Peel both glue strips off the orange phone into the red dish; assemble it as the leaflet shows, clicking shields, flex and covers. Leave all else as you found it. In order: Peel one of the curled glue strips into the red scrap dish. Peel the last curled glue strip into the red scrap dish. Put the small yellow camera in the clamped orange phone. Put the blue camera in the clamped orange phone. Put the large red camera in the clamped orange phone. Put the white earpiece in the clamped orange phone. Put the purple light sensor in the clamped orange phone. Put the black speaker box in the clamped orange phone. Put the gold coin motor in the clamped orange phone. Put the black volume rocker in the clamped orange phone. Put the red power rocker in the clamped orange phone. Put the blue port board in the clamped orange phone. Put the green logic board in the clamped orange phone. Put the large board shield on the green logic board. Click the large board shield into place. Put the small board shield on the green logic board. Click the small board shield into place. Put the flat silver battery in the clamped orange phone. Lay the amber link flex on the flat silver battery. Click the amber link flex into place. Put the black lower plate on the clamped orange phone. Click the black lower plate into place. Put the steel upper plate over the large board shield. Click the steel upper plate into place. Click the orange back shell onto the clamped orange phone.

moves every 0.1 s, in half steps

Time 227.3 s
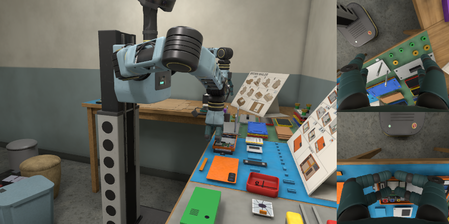C513 R543576457500600501533499594002t519491609i519510609m481510609r481490609e507493396 L575542570500600500576500565112t519566631i519434631m481434631r481566631e521485624

R498510499t500505500i500495500m500495500r500505500
R498512499t500501500i500499500m500499500r500501500
R496516499t500502498i500497498m500497498r500503498
R496518499t500502498m500497498e507502506
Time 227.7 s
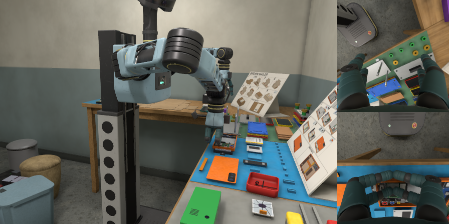C513 R543578457501600501533499594000t519494609i519507609m481507608r481493608e507494396 L575542570500600500576500565112t519566631i519434631m481434631r481566631e521485624

R496520499
R498522499r500502500
R496524499
R497524497
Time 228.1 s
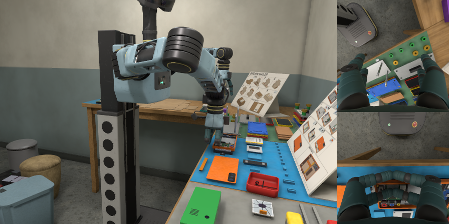C513 R543579458502600500533499594000t519494609i519507609m481506605r481494605e508494396 L575542570500600500576500565112t519566631i519434631m481434631r481566631e521485624

R497524497m500499502
Rm500500503r500501503
Rt500501499
hold
Rm500500504r500500504
hold
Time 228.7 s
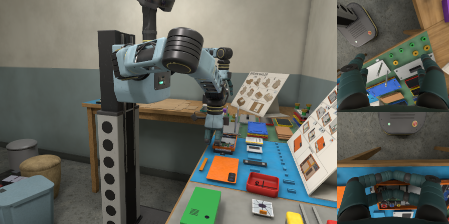C513 R543580458502600500533499594000t519494609i519507609m481506603r481494603e508494396 L575542570500600500576500565112t519566631i519434631m481434631r481566631e521485624

hold
R497506497m500501504
R497492495t500501499i500498499m500501505r500499505
R499482487t500497500i500502499m500505505r500496505
R503474474t500491500i500508500m500510505r500489505
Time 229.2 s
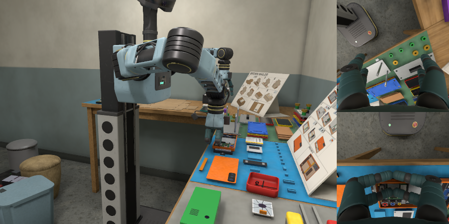C513 R544578457501600500533499594000t519492609i519508609m481509607r481492607e507494396 L576543570500600500576500565112t519566631i519434631m481434631r481566631e521485624

R510466449500500500500t500488500i500512500m500513503r500487503
R517462422499500498500
R526462391497500495500
R534462368498502493500i500502500m500502500r500498500e421492456
